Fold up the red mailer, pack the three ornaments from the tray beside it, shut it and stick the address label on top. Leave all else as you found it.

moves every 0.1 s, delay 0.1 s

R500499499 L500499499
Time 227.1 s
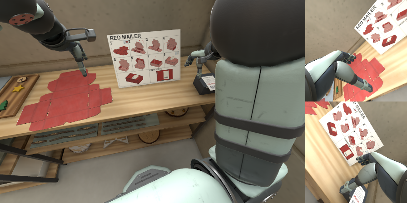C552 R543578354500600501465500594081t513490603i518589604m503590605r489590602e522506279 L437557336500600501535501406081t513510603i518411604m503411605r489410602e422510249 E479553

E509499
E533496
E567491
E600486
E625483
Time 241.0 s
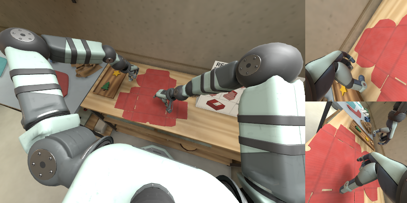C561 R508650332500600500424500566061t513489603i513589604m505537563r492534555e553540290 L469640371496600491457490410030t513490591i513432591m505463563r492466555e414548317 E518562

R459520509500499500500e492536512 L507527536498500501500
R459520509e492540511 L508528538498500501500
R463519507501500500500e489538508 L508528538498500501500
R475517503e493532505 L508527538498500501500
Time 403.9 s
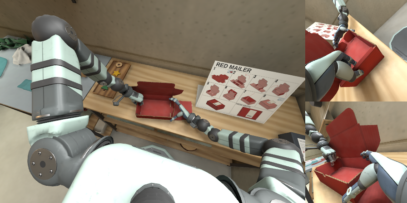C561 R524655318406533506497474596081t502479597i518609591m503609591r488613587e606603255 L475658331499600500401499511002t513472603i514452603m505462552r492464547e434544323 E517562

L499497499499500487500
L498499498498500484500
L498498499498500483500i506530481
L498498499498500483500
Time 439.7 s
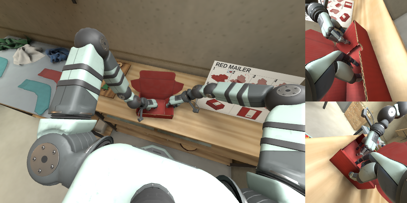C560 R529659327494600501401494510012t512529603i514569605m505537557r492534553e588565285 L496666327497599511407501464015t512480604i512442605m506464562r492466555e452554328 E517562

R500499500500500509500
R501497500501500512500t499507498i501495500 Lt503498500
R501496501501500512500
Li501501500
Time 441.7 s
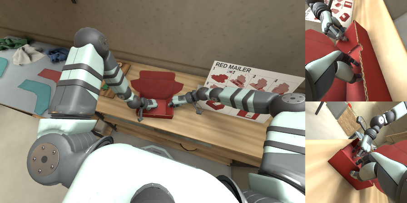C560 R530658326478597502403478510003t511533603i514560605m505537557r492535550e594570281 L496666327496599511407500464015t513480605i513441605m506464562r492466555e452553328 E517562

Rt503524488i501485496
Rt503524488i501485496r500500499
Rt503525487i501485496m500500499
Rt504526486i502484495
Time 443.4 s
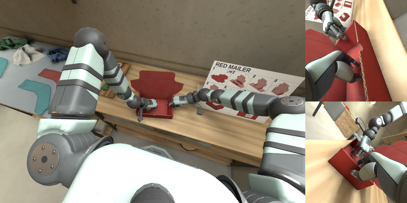C560 R530658326473596503404473510000t511536602i514558605m505538553r492536548e595573280 L496666327496599511407500464015t512480605i512441605m506464562r492466555e452553328 E517562

R495500500500499503500
R496499499500499506500
R497498499501499508500
R498498499501499509500
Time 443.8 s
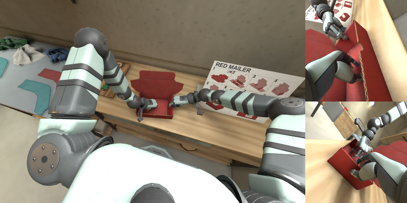C560 R530658326469595503405469511000t512536602i518558605m505538553r492536548e595574279 L496666327496599511407500464016t513481604i513442605m506464562r492466555e452553328 E518562

R498497499501499510500
R499496499501499510500 Lt503495500
R499496499501499508500
Lt503494500
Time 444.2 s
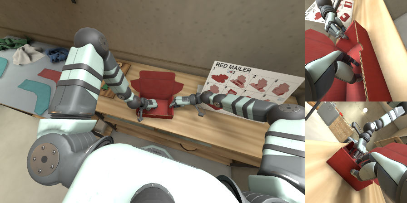C561 R531658326458591504410458510000t512536602i518558605m505538553r492536548e598579276 L496666327497599511407501464016t513481604i513442605m506464562r492466555e452553328 E517562

Rt505531479i499472487m500500499r500501499
Li500501501
hold
hold
R496495500500499500500 Li500501500
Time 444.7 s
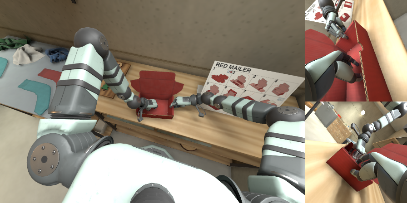C561 R531659326455589505411455510000t512537602i517558605m505538553r492537547e598581276 L496666327497599511407501464015t513480605i513442606m506464562r492466555e452553328 E517562

R496494500500499493500
R495494500499499486500 Lt503494499
R495495500498499482500
R495495500498499482500e487474512
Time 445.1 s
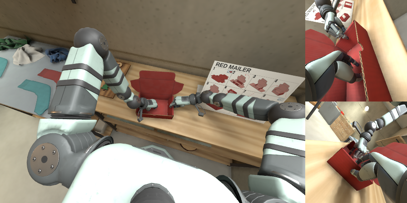C561 R531658326465594504407465510000t512537602i517558605m505538553r492537547e597576278 L496666327497599511407501464015t512480605i513442606m506464562r492466555e452553328 E517562

R495496500499499481500e484475512
R495497500499499481500t507532479 Lt503494499i500501500
R496497500499499482500
R498498499499499485500
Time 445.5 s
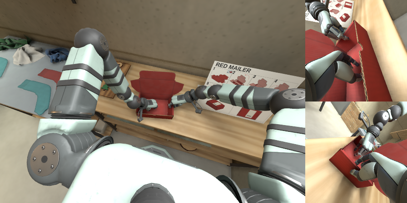C561 R530658326490600501401490511000t512535603i517557604m505538553r492537547e591566283 L496666327497599511407501465015t512480605i512442606m506464562r492466555e452554328 E517562

R500498499499500493500t506534477i500475489
R501499499500500501500
R502499499500499508500 Li500501499
R502499499501499511500
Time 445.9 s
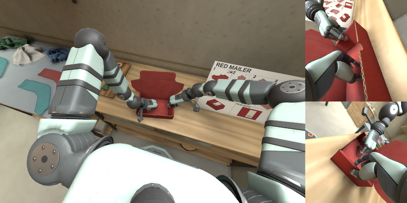C561 R531657326501600500401501511000t512535603i517556604m505538553r492537547e588562285 L497666327497599511406501465015t512480604i512441606m506464562r492466555e452554328 E518562

R502499499501500511500
R501498499501500511500
R501498499501499512500 Li500503500
R501498499501499512500
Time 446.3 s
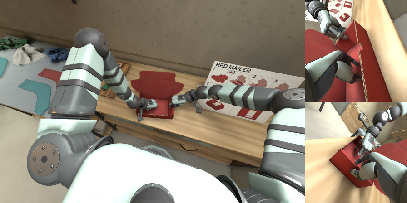C561 R531658326485599501402485511000t512536603i517557604m505538553r492537547e593567282 L496666327496599511407500464015t512479604i512440605m506464562r492466555e452553328 E517562

R501498500501500512500t507532478i501473488
R500497500502500512500 Lt503496499
R500497500502499512500
R500497501501499511500 Lt503496500i501503501
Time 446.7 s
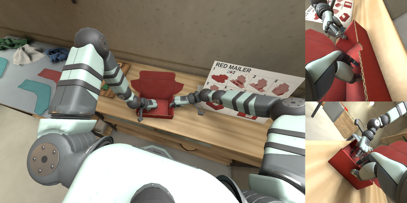C561 R531658326469595503406468510000t511537602i512558604m505538553r492537547e597574278 L496666327496599511407500465015t512480604i512441605m506464562r492466555e452553328 E518562

hold
hold
Li501502500
hold
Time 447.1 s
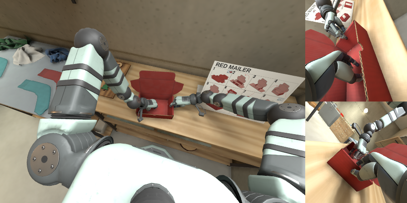C561 R531658326460592503409460509000t511537602i512558604m505538552r492537547e598578277 L496666327497599511407501464015t513481605i513442606m506464562r492466555e452554328 E518562

Lt504494500
R497498501500501494500t507530479i505472487 Lt503494500
R496499500499501488500
R496500500499500485500 Lt503494499i500501500
R496502500498500484500
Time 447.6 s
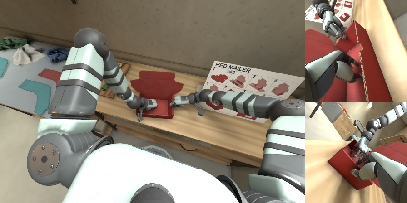C560 R531658326470595503405470510000t512537602i515558604m505538552r492537547e596574279 L496666327496599511407500464015t513480605i513442606m506464562r492466555e452553328 E517562

R496504499498500483500e484482512
R497506499498500482500e482484512 Li501502500
R497508499498500482500i502474489e479487513
R498510498498500483500
